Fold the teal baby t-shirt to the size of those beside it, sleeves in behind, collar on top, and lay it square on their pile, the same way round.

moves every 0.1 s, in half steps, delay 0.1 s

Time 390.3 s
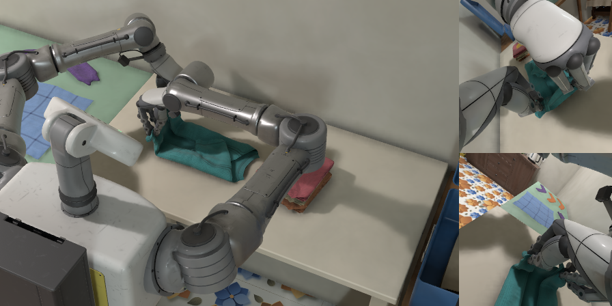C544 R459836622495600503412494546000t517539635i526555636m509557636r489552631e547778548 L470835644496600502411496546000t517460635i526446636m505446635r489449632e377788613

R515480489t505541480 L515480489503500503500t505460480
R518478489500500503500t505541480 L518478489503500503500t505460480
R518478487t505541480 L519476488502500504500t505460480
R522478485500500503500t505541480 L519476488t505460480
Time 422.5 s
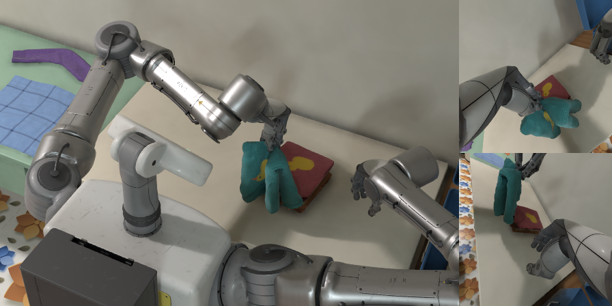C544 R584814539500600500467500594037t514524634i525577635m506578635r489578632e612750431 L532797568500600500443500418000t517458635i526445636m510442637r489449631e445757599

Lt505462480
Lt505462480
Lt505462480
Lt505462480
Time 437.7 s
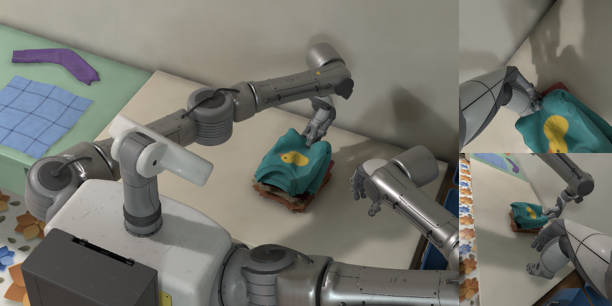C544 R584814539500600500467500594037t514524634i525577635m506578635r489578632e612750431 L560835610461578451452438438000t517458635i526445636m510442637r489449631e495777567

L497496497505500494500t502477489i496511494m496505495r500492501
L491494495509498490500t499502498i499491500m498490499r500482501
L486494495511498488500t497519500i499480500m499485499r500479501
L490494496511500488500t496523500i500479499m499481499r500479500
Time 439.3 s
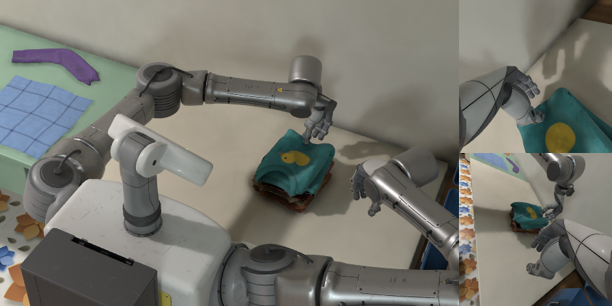C544 R584814539499600500467500594037t514524634i525577635m506578635r489578632e612750430 L562832612485597480440475424040t514477634i525421635m507421635r489421631e464780593

L496482499503498497500
L494478497
L493474496503498497500
L493474496503498497500
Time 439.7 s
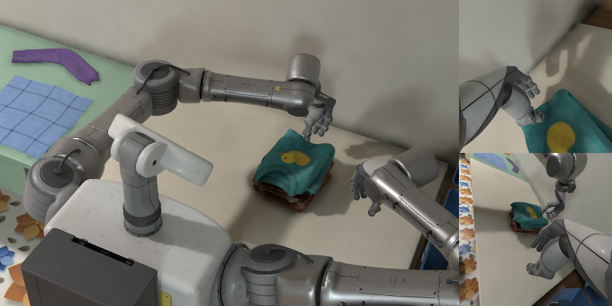C544 R584814539499600500467500594037t514524634i525577635m506578635r489578632e612750430 L562827612487598482441478422040t514477634i525421635m507421635r489421631e463778594

L493472496
L493472493500498500500
L491472492499498501500
L490474491497498503500
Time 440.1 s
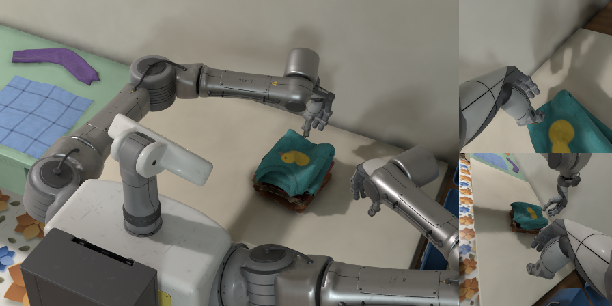C544 R584814539500600500467500594037t514524634i525577635m506578635r489578632e612750430 L561823611488598482442478422040t514477634i525421635m507421635r489421631e462775594

L490476488497498503500
L488478486497496503500
L488480486
L490482488496498502500
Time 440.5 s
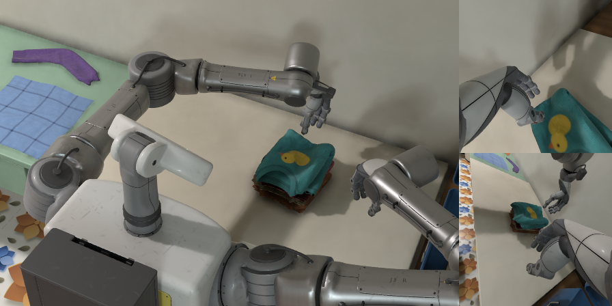C544 R584814539499600500467500594037t514524634i525577635m506578635r489578632e612750430 L559818608486597480444476421040t514477634i525421635m507421635r489421631e461773595

L492484488
L493488490
hold
hold
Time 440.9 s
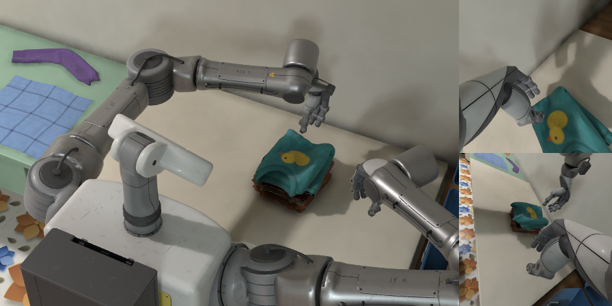C544 R584814539500600500467500594037t514524634i525577635m506578635r489578632e612750430 L558816607486597479444474421040t514477634i525421635m507421635r489421631e461772595

hold
Lt501496500i500495500m500499500
Lt503481500i502474499m500487502r500493501
Lt508453492i503451490m500452500r498470501
Lt514431474i503442478m499432488r496448493
Lt513438467i502452472m498433474r493438477
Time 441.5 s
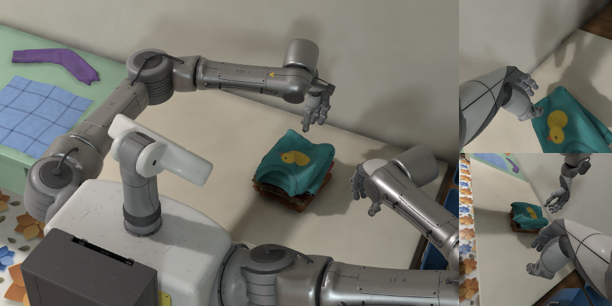C544 R584814539500600500467500594037t514524634i525577635m506578635r489578632e612750430 L558816607486597479444474421044t519447632i527384631m507390639r488402633e461772595

Lt508465477r494454475
Lt503488490i500487488
Lt501496496m499494494r499491491
Lt501496496
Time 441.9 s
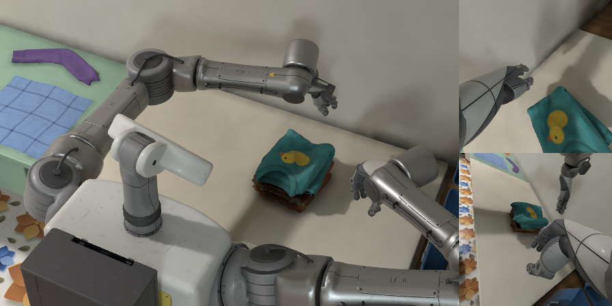C544 R584814539500600500467500594037t514524634i525577635m506578635r489578632e612750430 L558816607486597479444474421042t529399605i529345605m505336612r481345607e461772595

L495498493m500498498
L494498486501500499500
L492498479504500498500
L492498473506500497500e492496503
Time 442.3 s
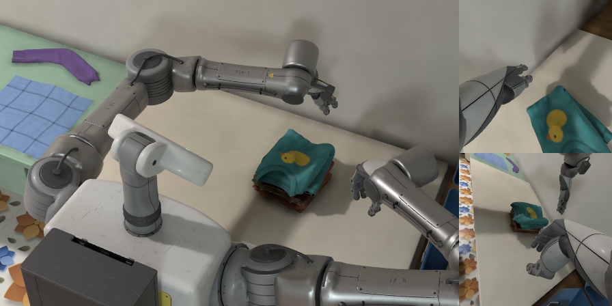C544 R584814539499600500467500594037t514524634i525577635m506578635r489578632e612750430 L557816604486597480444476421040t530396602i529345604m505334610r481344605e460772595

L492500471507500495500
L492502468505500494500
L491506465505500494500
L491508462507500495500
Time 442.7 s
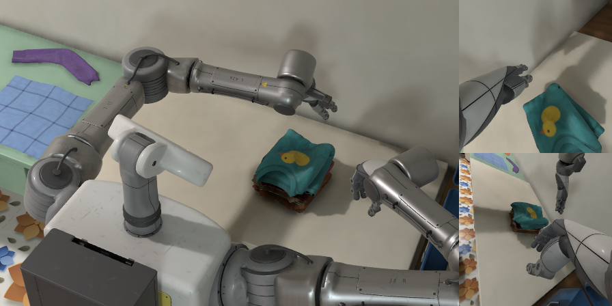C544 R584814539500600500467500594037t514524634i525577635m506578635r489578632e612751430 L556817598490598485443482420040t530396602i529345604m505334610r481343605e457772596

L491508462508500494500
L491510462508500494500
L490512464508500494500
L491516462508500494500
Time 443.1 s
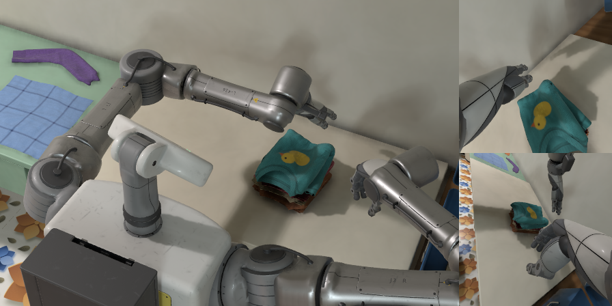C544 R584814539499600500467500594037t514524634i525577635m506578635r489578632e612751430 L555820591494599491443489419040t530396602i529345604m505334610r481343605e456775597

L491518465508500494500
L491518465508500494500
L493520466508500494500
L493526466508500494500
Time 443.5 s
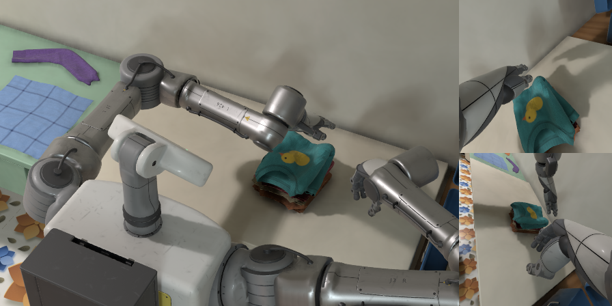C544 R584814539499600500467500594037t514524634i525577635m506578635r489578632e612751430 L554824584499600498443497418040t530396602i529345604m505334610r481343605e456779597

L493532472508500494500
L495534482507500495500e506516497
L497534489504500498500e503518497
L497532494e503520497
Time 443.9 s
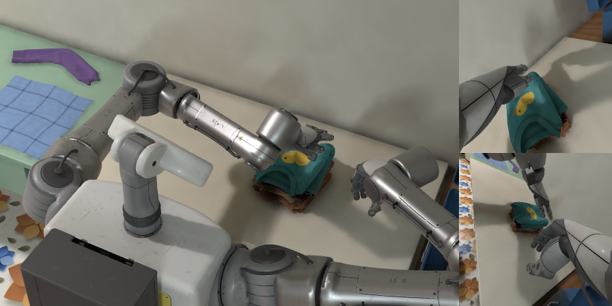C544 R584814539500600500467500594037t514524634i525577635m506578635r489578632e612750431 L554831580502600503443504418040t530396602i529345604m505334610r481343605e457783597

L499532499
L497530500
L497526500
L497524500
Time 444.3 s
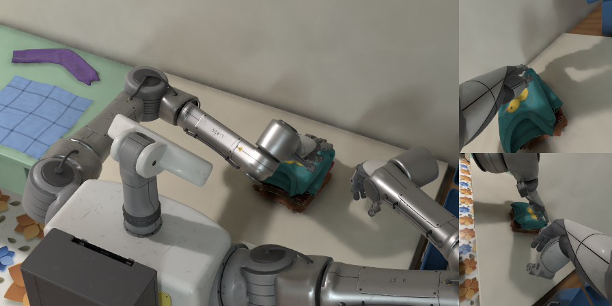C544 R584814539500600500467500594037t514524634i525577635m506578635r489578632e612750431 L554838580502600503443503418040t530396602i529345604m505334610r481343605e457787596

L497522500
L497518497
L497512497
hold
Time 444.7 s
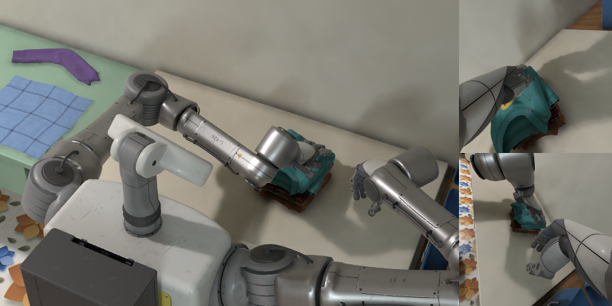C544 R584814539500600500467500594037t514524634i525577635m506578635r489578632e612750431 L554842580502600503443503418040t530396601i529345604m505334610r481343605e456790596

hold
hold
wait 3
L497502500
L497504500
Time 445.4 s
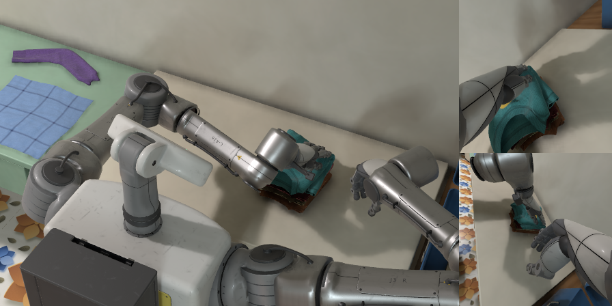C544 R584814539500600500467500594037t514524634i525577635m506578635r489578632e612750431 L554842580502600503443503418040t530396601i529345604m505334610r481343605e456790596

L499504499
L499504499
hold
hold
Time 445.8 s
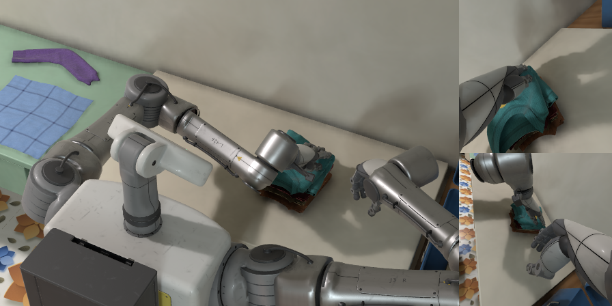C544 R584814539500600500467500594037t514524634i525577635m506578635r489578632e612750431 L554843580502600503443503418040t530396601i529345604m505334610r481343605e456791596

hold
hold
L497492500
L497486500
L499480499
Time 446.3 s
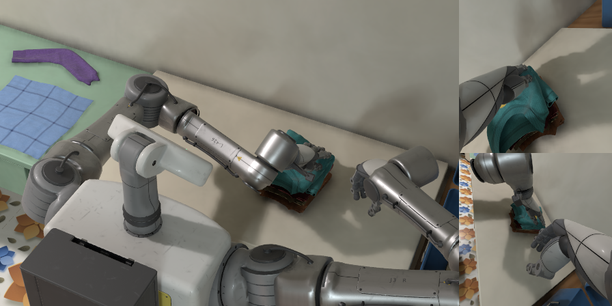C544 R584814539500600500467500594037t514524634i525577635m506578635r489578632e612750431 L554842580502600503443503418040t530396601i529345604m505334610r481343605e456790596

L499476499
L497474500e500478503
L496474499e500478503
L494474500
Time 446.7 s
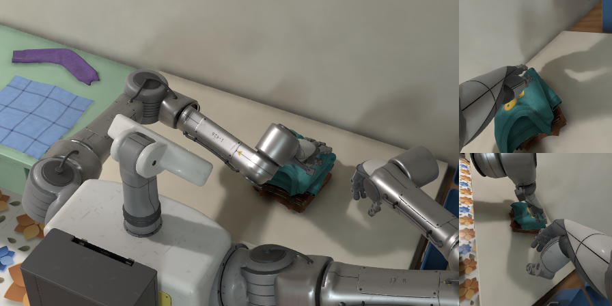C544 R584814539500600500467500594037t514524634i525577635m506578635r489578632e612750431 L554837580502600503443503418040t530396601i529345604m505334610r481343605e456786596

L496474502
L493474505
L489476506
L482476511
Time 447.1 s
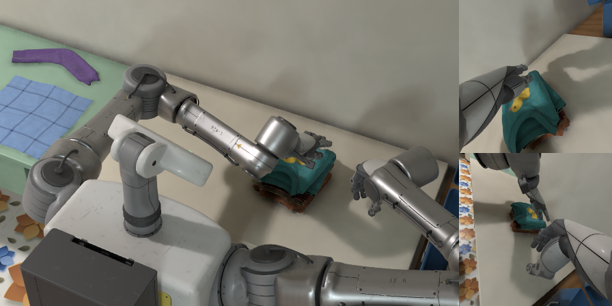C544 R584814539500600500467500594037t514524634i525577635m506578635r489578632e612750431 L552832581502600503443503418040t530396601i529345604m505334610r481343605e455784597

L475478515
L470482518
L470488518
L474492517
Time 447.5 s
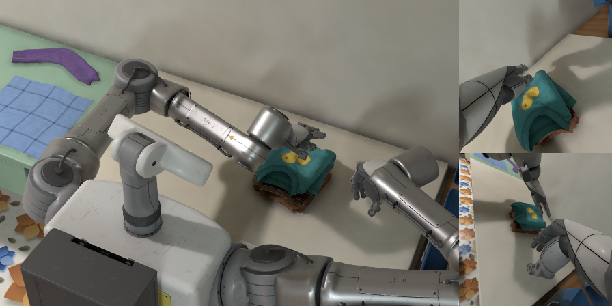C544 R584814539499600500467500594037t514524634i525577635m506578635r489578632e612750430 L547829584502600503443503418040t530396601i529345604m505334610r481343605e450782599

L475496515
L475500515
L478502515
L481502515
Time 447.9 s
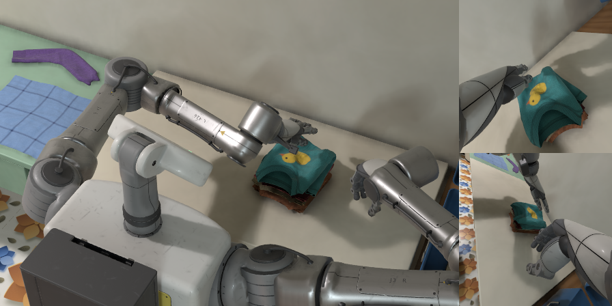C544 R584814539499600500467500594037t514524634i525577635m506578635r489578632e612750430 L543829588502600503443503418040t530396601i529345604m505334610r481343605e444782601

L482502511e482496505
L485502508
L488502508
hold
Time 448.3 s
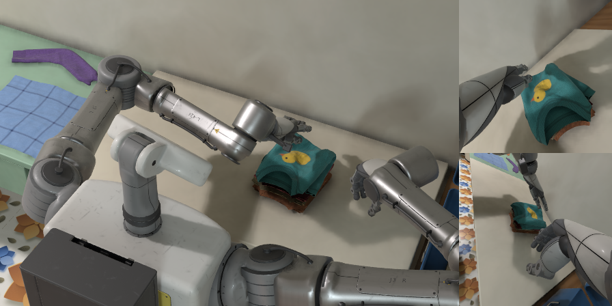C544 R584814539500600500467500594037t514524634i525577635m506578635r489578632e612750430 L540830590502600503443503418040t530396601i529345604m505334610r481343605e441782602

hold
L496498499
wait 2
R497500503500498500500 L499500499
R496504507501494501500 L499502499
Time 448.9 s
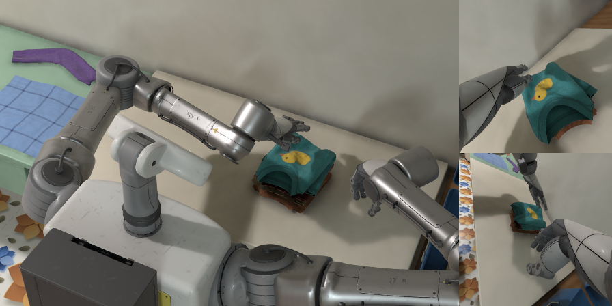C544 R584814539499600500466500594037t514524634i525577635m506578635r489578632e612751431 L540830590502600503443503418040t530396601i529345604m505334610r481343605e441782602

R495508512504492501500 L497504497
R493510513504490501500 L497504497
R495510514504488501500 L498504496
R495512517506486503500 L498506496
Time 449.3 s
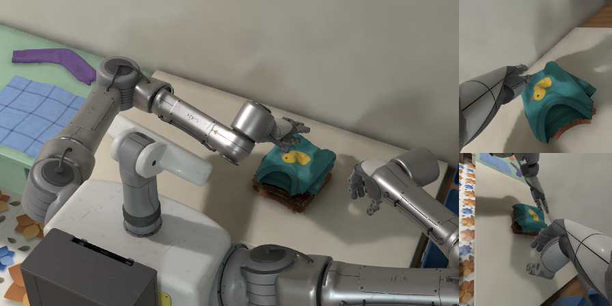C544 R583816542498600502460497592037t514524634i525577635m506578635r489578632e613752434 L540831590502600503443503418040t530396601i529345604m505334610r481343605e441783602

R494514519506486503500 L497506494
R492516517506486503500 L496508496
R494516519506484503500 L497508497
R492518520506482503500 L497508497
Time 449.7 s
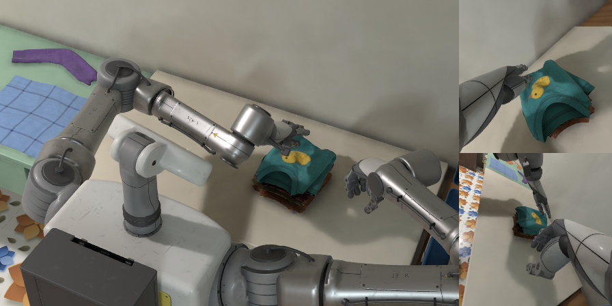C544 R582820547495600506449492585037t514524634i525577635m506578635r489578632e615755438 L540833589502600503443503418040t530396601i529345604m505334610r481343605e441784602

R491520522506482503500 L497508497
R491520522507482504500 L497510497
R491520522507482504500 L497510497
R490520520507482504500 L497510497
